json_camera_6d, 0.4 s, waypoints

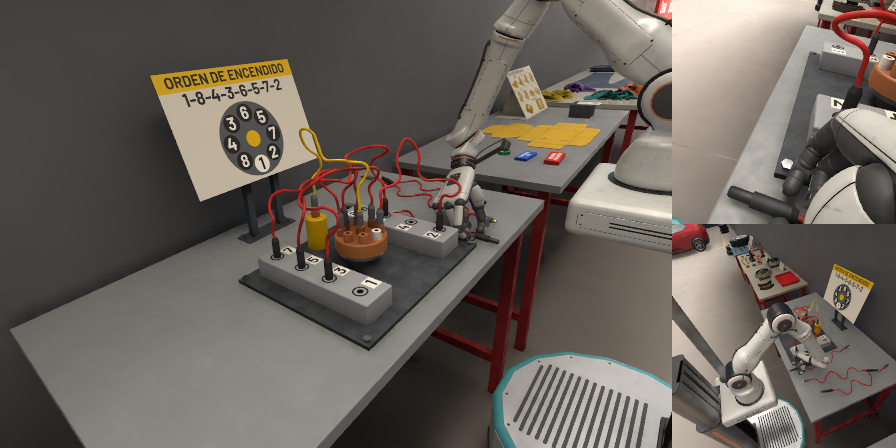R 369 38 1047, 34 93 9, -72 33 -62, 12, tips 25 43 154, 25 91 156, 9 61 106, -14 57 94, -30 56 84. Base. Camera 1328, -7 -90 -43
{"arm": {"position": [0.369, 0.038, 1.047], "rotation": [0.606, -0.145, -0.783, -0.717, 0.326, -0.616], "gripper": 0.012, "thumb": [0.025, 0.043, 0.154], "index": [0.025, 0.091, 0.156], "middle": [0.009, 0.061, 0.106], "ring": [-0.014, 0.057, 0.094], "little": [-0.030, 0.056, 0.084]}, "base": [0.000, 0.000, 0.000]}

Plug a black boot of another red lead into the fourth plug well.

{"arm": {"position": [0.371, 0.039, 1.047], "rotation": [0.600, -0.147, -0.786, -0.714, 0.344, -0.610], "gripper": 0.005, "thumb": [0.025, 0.048, 0.154], "index": [0.025, 0.085, 0.157], "middle": [0.009, 0.062, 0.106], "ring": [-0.014, 0.057, 0.093], "little": [-0.030, 0.056, 0.084]}, "base": [0.000, 0.000, 0.000]}
